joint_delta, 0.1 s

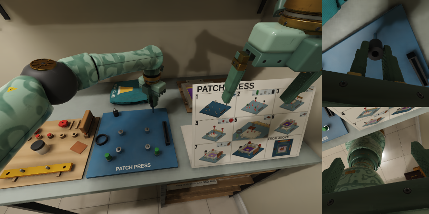R joints 141 47 -97 118 -96 120 -149, 374 -187 325, 0 -1 -100, 1 -100 1, 110. L joints 102 4 -103 53 129 -98 41, 612 48 84, 0 2 -100, -60 -80 -2, 22. Torso joints 272. Base. Camera 175 1 489, 71 1 -71, 2 -100 0

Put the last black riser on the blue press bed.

R500499499499500500499500 L491497500493494505494494 B500500500
